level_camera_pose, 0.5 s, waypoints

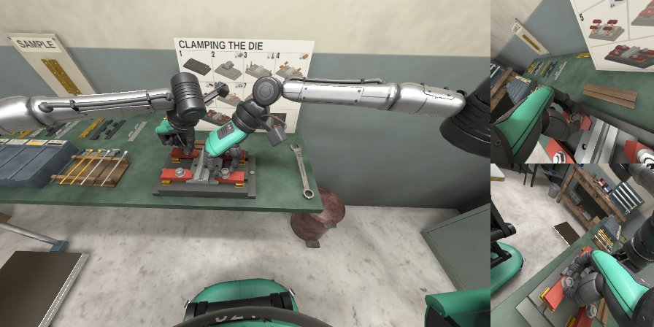R -51 343 268, 0 100 0, -97 0 -26, 19, tips 15 29 124, 24 63 125, 7 62 125, -10 40 66, -21 39 60. L -170 343 355, 0 100 -1, 78 0 -63, 13, tips 15 -34 124, 23 -61 125, 7 -63 125, -10 -40 65, -21 -39 59. Base. Camera 429, 1 76 65, 100 -1 0
R487586317500600500403500474019t500500500i500500500m500500500r500500500l500500500 L457586339500600499578500437013t500500500i500500500m500500500r500500500l500500500 B500500500

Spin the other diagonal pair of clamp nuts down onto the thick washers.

R487586317501600500406500533000t503531489i497485495m499486494r500500495l501501495 L457586339499600500527501404000t501484494i499506498m499510496r500500494l500500495
